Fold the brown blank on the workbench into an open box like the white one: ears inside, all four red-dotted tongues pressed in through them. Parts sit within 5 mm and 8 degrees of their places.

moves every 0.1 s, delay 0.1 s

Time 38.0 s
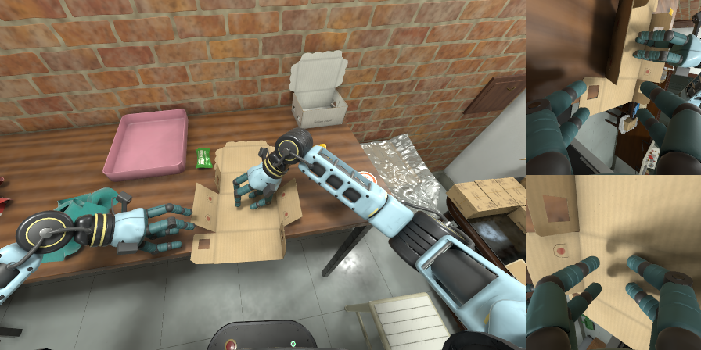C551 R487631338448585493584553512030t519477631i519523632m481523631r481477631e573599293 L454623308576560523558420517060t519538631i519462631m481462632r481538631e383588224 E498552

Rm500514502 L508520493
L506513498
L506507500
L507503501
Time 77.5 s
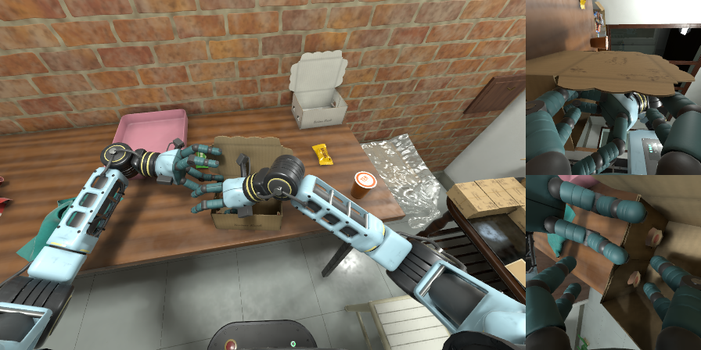C551 R468620327426566513566569530083t519450631i519550631m481548631r481451631e572608283 L471604339599510493510400499083t519550631i519450631m481450631r481550631e405605268 E498552

hold
L500507499
hold
R499500501
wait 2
Li500482494
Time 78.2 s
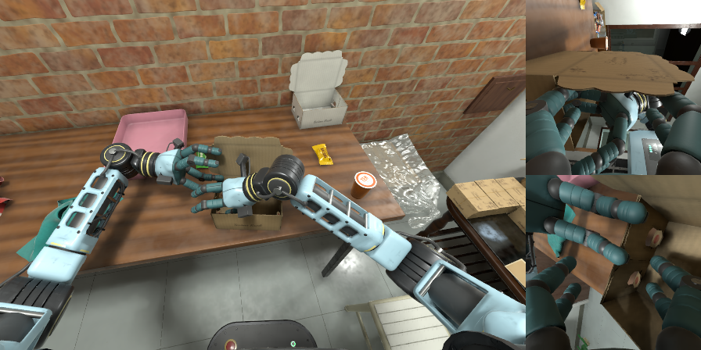C551 R468620327426566513566569530083t519450631i519550631m481550631r481451631e572608283 L471604339599510494510400498084t519550631i519450632m481450631r481550631e404605268 E498552

hold
Lm500478493
hold
R505497500
R512490500
R520480500
R525471499
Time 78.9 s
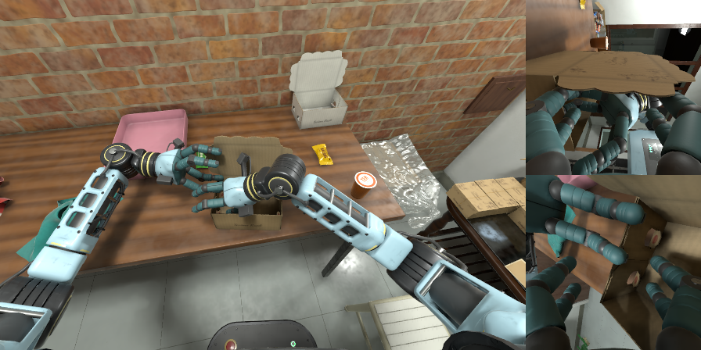C551 R470618327426566513566569530083t519450631i519550631m481550631r481451631e574607283 L471604339599510493510400499083t519550631i519450631m481450631r481550631e405605268 E498552

R531466498499501501500e520493500 L500504499
R535463497498502503500 L500500499
R542463496497505505500 L499495499
R550464496495508508500 L496490499i500483496m500479494
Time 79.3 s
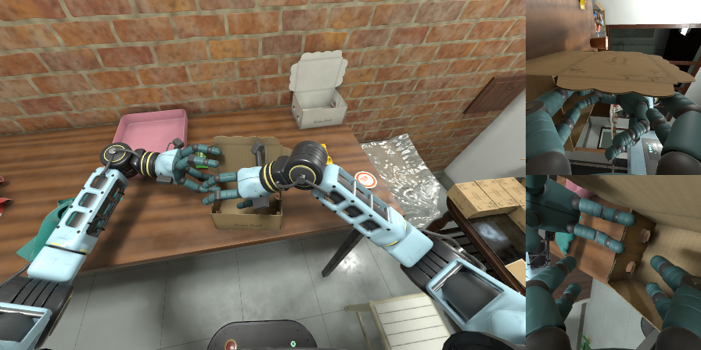C551 R480608326425565514566570528083t519450631i519550631m481550631r481451631e582605282 L471603339599510493510401499086t519550631i519447630m481448630r481550631e404605268 E498552

R558472496493510509500t500511500i500488500m500489500r500511500 L489491497500499503500t500495500i500503500m500502500r500494500
R563484498490509511500e548495460 L481496494500496508500i500509502m500509502
R566497500489508512500t500505500m500490500e545494453 L476505490500494512500t500489500i500518502m500519502r500489500
R565507502487508513500t500506499i500489499m500490499r500511499e539494450 L478515486500493515500t500495500i500516502m500517502r500494500
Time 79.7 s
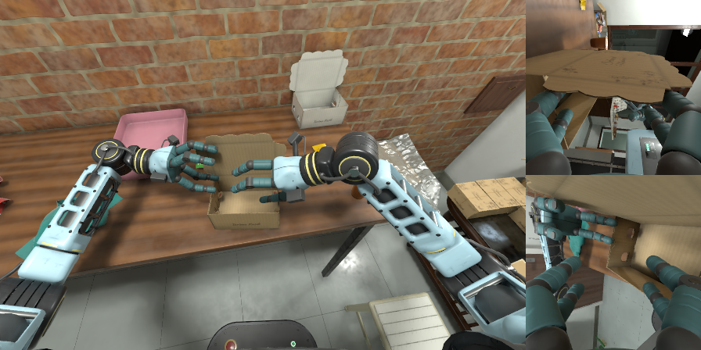C551 R498599325420558517560578516065t519460631i519541631m481542632r481459631e596603270 L467601338599515495515401499082t519545631i519447630m481446630r481545631e399603264 E498552

R559521505487507512500t500502500i500498500m500498500r500502500e529496452 L483526484500493516500t500495500i500513501m500513501r500495500
R548537508487505512500t500509499i500489499m500489499r500511499 L489536483500493516500t500497500i500506500m500506500r500497500
R533547510489503511500t500500501i500503500m500502500r500498500 L495539484500494514500t500499500i500501500m500501500r500498500
R518549509491502509500t500499500 L501536487500496511500t500495500i500506500m500506500r500492500
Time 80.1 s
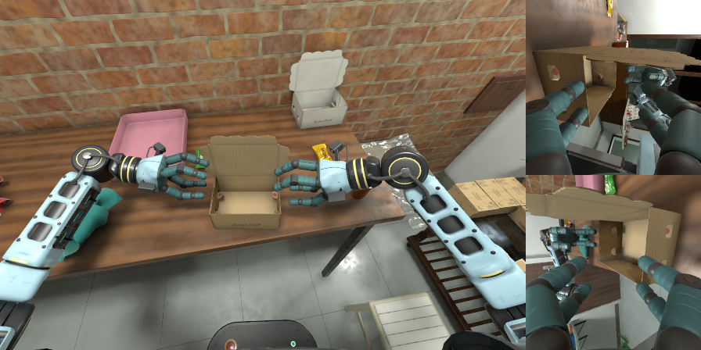C551 R516606327414548515549587500051t519465631i519533631m481534631r481467631e603603257 L462610334595532504532405501062t519539631i519460631m481460631r481539631e393601256 E498552

R503541506494501506500m500505500 L507528491500497508500t500499500i500501500m500501500r500499500
R489531503497500504500 L514520494500498506500i500501500m500501500
R484520501t500499500 L515512496500498505500e505505498
R485511500 L512506497t500501500
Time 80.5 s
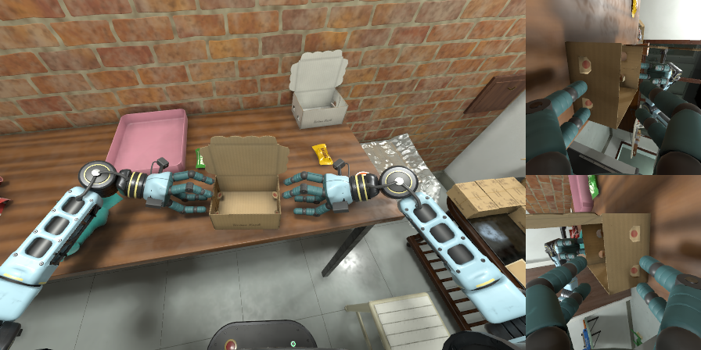C551 R517618329410542512542591494059t519462631i519538631m481538631r481463631e599606255 L464619331591540507540408503059t519537631i519462631m481462631r481537631e393602254 E498552

hold
R496502499
R499501499
L500500499
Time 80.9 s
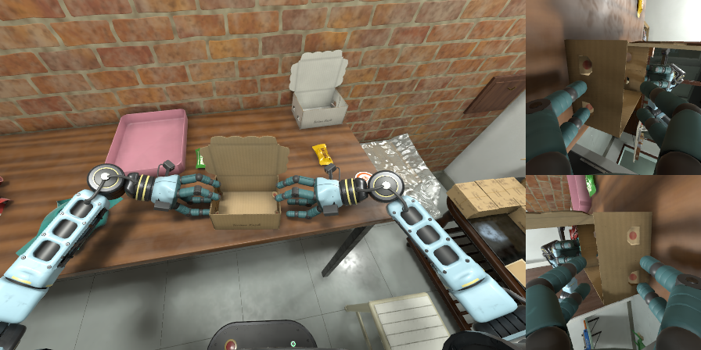C551 R514621329410542512542591494060t519462631i519538631m481538631r481463631e598607255 L466620331590542508542409503059t519538631i519462631m481462631r481538631e394602253 E498552

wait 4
R500499498
hold
hold
hold
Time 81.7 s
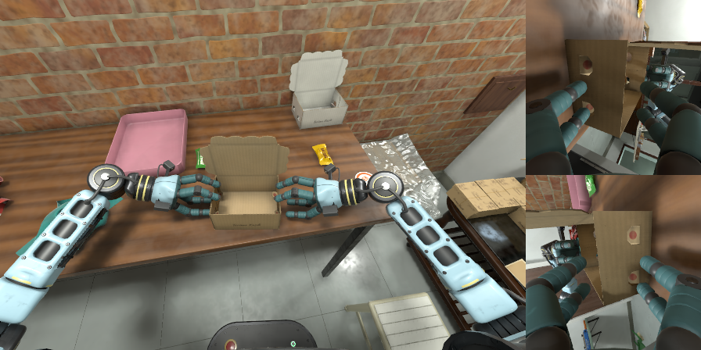C551 R514621329410542513542591494060t519462631i519538631m481538631r481463631e598607255 L466620331590542508542409503059t519538631i519462631m481462631r481538631e394602253 E498552

R498499502500499500500 L500500498500498500500
R495499504501497500500 L500500497499496500500
R493499504
R492499502 L501499498
R492500500 L503500499
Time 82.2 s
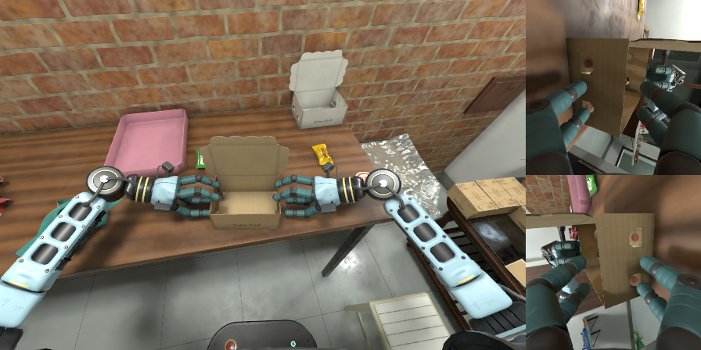C551 R512620330410542511542591495060t519462631i519538631m481538631r481463631e597608257 L466620330590542510542409505059t519538631i519462631m481462631r481538631e393602252 E498552

R492500499500500500500 L505500499
R491500499 L508500499
R491500499 L509499499
R491499499 L510499499
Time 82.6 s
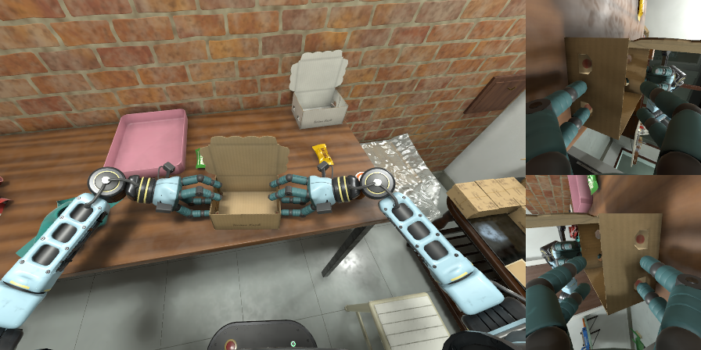C551 R509621330410542510542591496060t519462631i519538631m481538631r481463631e596608258 L468621330590542510542409505059t519538631i519462631m481462631r481538631e394603252 E498552

R491499499 L509499499
R492499499 L508499499
R492500499 L508500499i500502500
Ri500498501 Lm500502500
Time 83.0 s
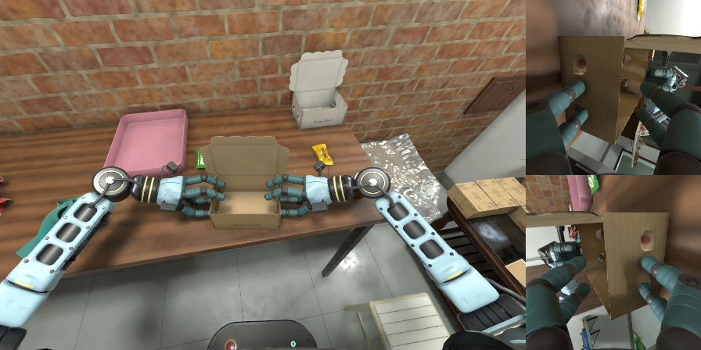C551 R508620331410543510543590496062t519462631i519540631m481540631r481463631e595608260 L469620330590543511543410505062t519538631i519459631m481460631r481538631e394603253 E498552

Rm500497501 L507501499i500504501m500503500
Ri500496501m500496501 Li500505501
Rm500495501 Li500506501m500504500
Ri500495501 Li500507501
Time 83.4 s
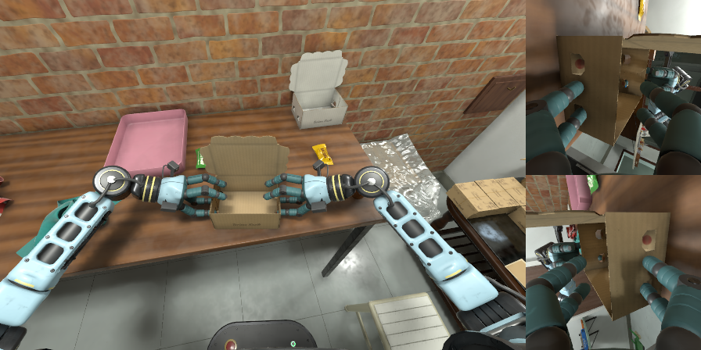C551 R507620331411544511544590496062t519462631i519541631m481541631r481463631e595608260 L470620331589544511544410505063t519538631i519459630m481460631r481538631e394603253 E498552

Rm500494501 Lm500505500
Ri500494501 Li500508502
Rm500494501 Lm500506500
R493501499500501503500i500493501m500493501 L506501499i500509502
R493501499500503503500 Li500510501
R492501499500506503500 L506501499500500497500i500510501m500506500
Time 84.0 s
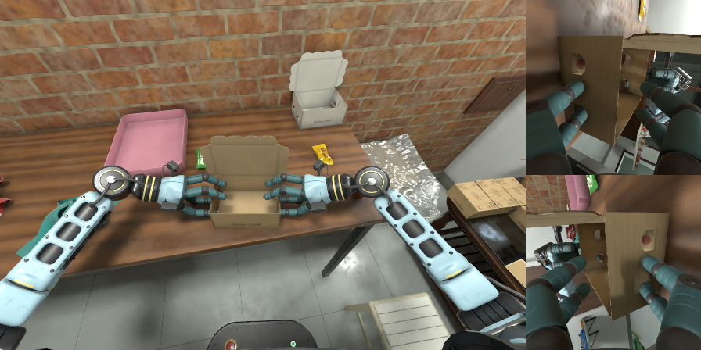C551 R507620331411545511545589495062t519462631i519540631m481540631r481463631e595608260 L469620331589545511544411505062t519538631i519459631m481460631r481538631e394602253 E498552

R492501499500507503500i500492500m500492500 L507501499i500511501
R492501499500506504500 Lm500507500
Li500511501
R493500499i500492500 Li500512501
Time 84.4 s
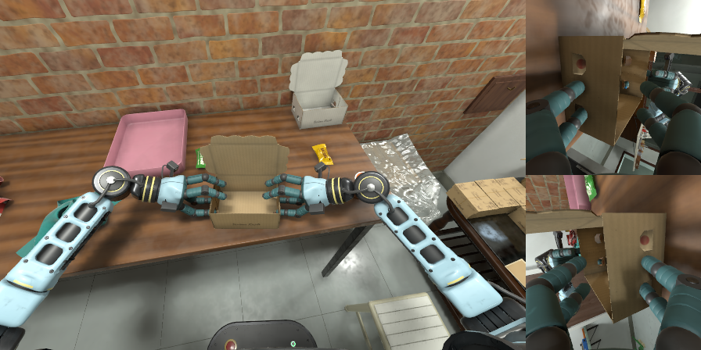C551 R507620331412545517544589492061t519462631i519539631m481539631r481463631e596608258 L469620331589545512544411506062t519538631i519460631m481461631r481538631e394602253 E498552

Rm500493500
Ri500492500 Li500513501m500507500
Ri500491500
Ri500491501 Lm500507500
Ri500490501m500492500 Li500513500
R493500499500500503500 Li500514500m500507500
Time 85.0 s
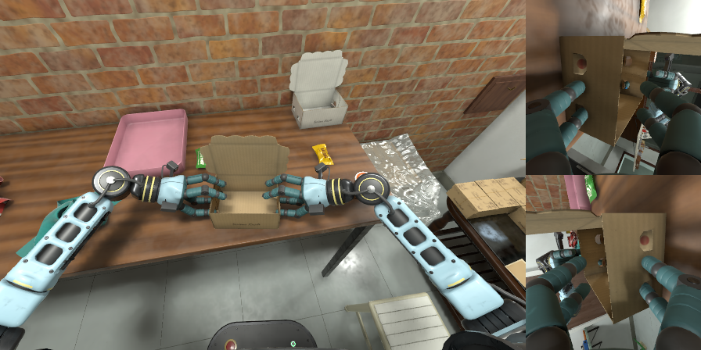C551 R507620331412545518544590492061t519462631i519540631m481539631r481463631e596608257 L469620331588545512545411506061t519538631i519460631m481461631r481538631e394602253 E498552

R493500499500501503500 L507500499500500496500
Ri500489501 L507500500500498496500m500507500
R493501499500502503500 L508500500500497496500i500515500
L508500500500496496500
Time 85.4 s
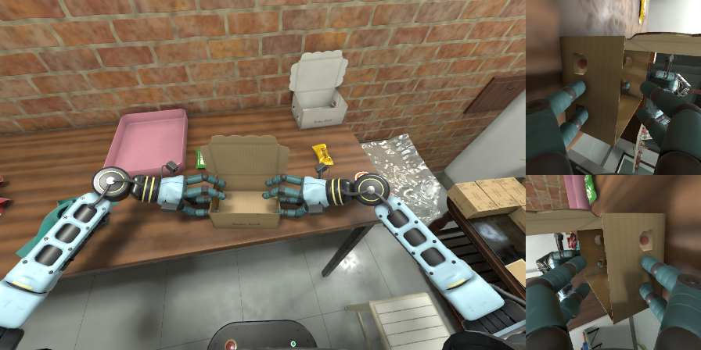C551 R507620331413545519544589491061t519462631i519539631m481539631r481463631e596608257 L469620331588545514544411506061t519538631i519460631m481462631r481538631e394602252 E498552

Ri500489500
Ri500489500m500492500
Ri500489500 Li500516500m500508500
Li500516499
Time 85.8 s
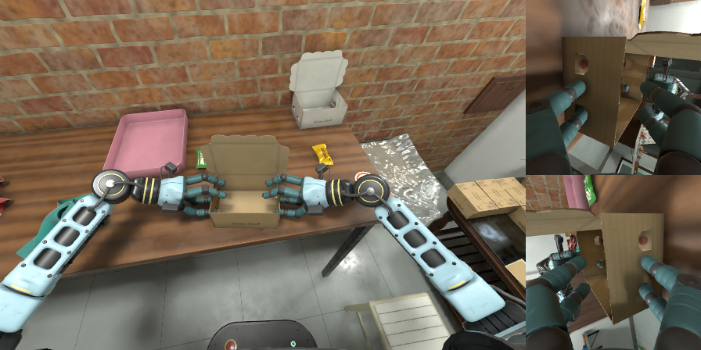C551 R507621331413545520544589491060t519462631i519539631m481538631r481463631e596608257 L469621331588544517544410508061t519538631i519461632m481462631r481538631e393602251 E498552

Ri500489500
hold
Li500516499
hold
R494500498500499504500 L507500498500502497500m500506500
R498500498500498504500i500488500 L503500498500504497500
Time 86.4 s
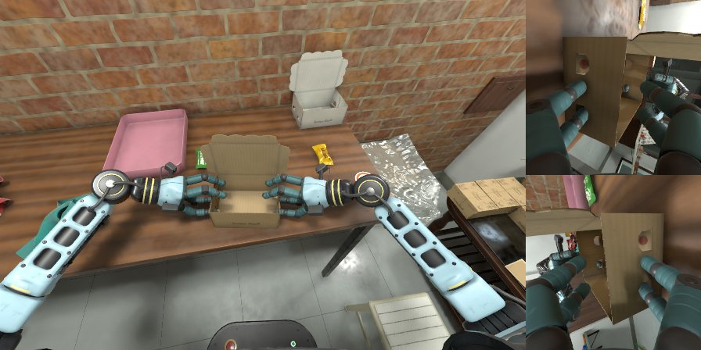C551 R507621331413545520544589491060t519462631i519539631m481538631r481463631e596608257 L469621331588544517544410508060t519538631i519462631m481463631r481538631e393602251 E498552

R500500498500495504500 L501500498500506497500
R502501498500491503500 L499501498499509497500
R502501498500487503500m500496500 L499501498499512497500m500502500
R502501498500484503500i500492499m500498500 L499501499499514497500i500511499m500499500
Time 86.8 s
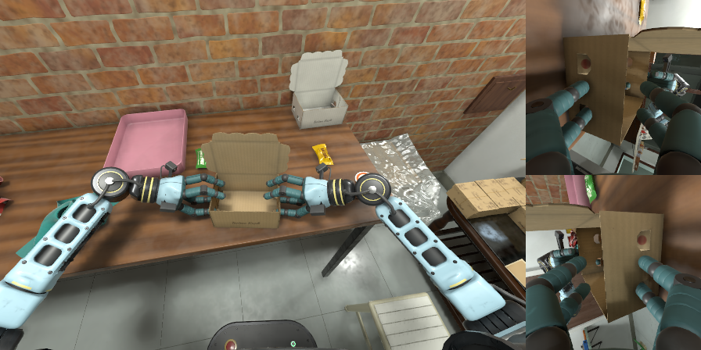C551 R508621331411544515544590493057t519462631i519535631m481533631r481463631e596608258 L468621331589544511544410505055t519538631i519467631m481468631r481538631e394602254 E498552

R503501499500484502500m500500501 L498501499500515498500i500508499m500495500
R503500499500486502500i500494500m500502500 L498501499500513499500i500506499
R505499499500490501500i500496500m500505500 L495500498500510499500i500503500m500495500
R508499498500494501500i500498500 L492499498500506499500i500500501
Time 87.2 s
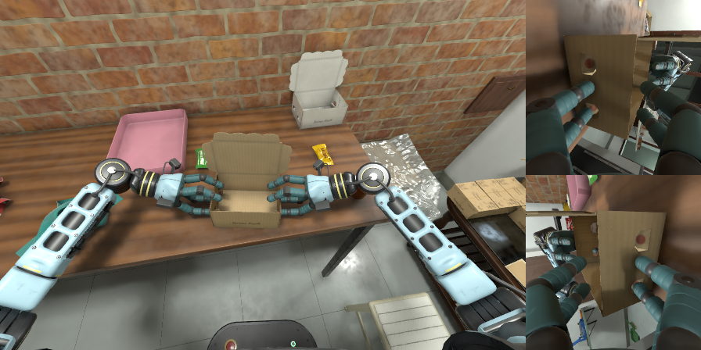C551 R509621330410543501543590500053t519462631i519532631m481533632r481463631e595607263 L467621331590543497543410499050t519538631i519471630m481464631r481538631e396602259 E498552

R513497500500501500500i500501500m500504499 L487496501500499500500i500498501
R519493504500511499500i500506500e511498486 L482493506500489501500i500493500
R522489508500519498500i500507500e515496478 L479489509500481502500i500491500
R524487510500525498500i500506500 L477487511500476502500
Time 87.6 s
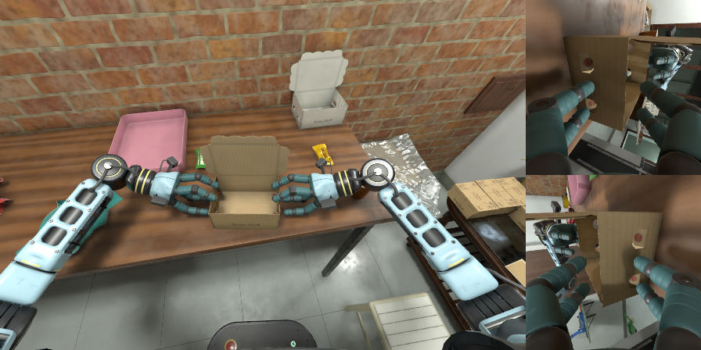C551 R514620331410543503543590499055t519462631i519533631m481538631r481463631e598606260 L463620332590543500543410501053t519538631i519468631m481462631r481538631e393601256 E498552

R526482507499526497500t500489500i500514500m500511500r500489500 L474482508500474503500t500511500i500485500m500490500r500511500
R530475500499526495500t500488500i500514500m500512500r500487500 L470475501499473505500t500512500i500486500m500488500r500512500
R533466491498524493500 L467466492498475507500e471470463
R533457484498521492500 L466457485498479508500
